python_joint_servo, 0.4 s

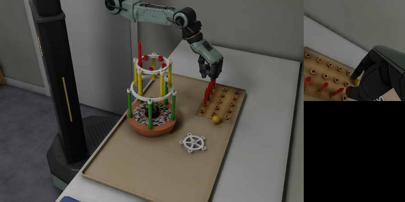R joints 60 20 77 -1 -61 0, 414 -548 167, -1 1 -100, 49 -87 -1, 9, tips 20 36 149, 21 76 150, 8 52 89, -14 49 79. Torso joints 825. Base. Camera -276 -1494 907, 33 72 -60, 91 -41 0
arm.servo_j([1.051, 0.357, 1.341, -0.010, -1.060, 0.008])
arm.gripper.move(0.009)
arm.move_thumb(0.020, 0.036, 0.149)
arm.move_index(0.021, 0.076, 0.150)
arm.move_middle(0.008, 0.052, 0.089)
arm.move_ring(-0.014, 0.049, 0.079)
torso.move(0.825)
base.move(0.000, 0.000, 0.000)

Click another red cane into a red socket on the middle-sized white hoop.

arm.servo_j([1.062, 0.357, 1.235, 0.022, -0.948, -0.037])
arm.gripper.move(0.008)
arm.move_index(0.021, 0.077, 0.150)
arm.move_middle(0.008, 0.052, 0.090)
arm.move_ring(-0.014, 0.048, 0.079)
base.move(0.000, 0.000, -0.001)
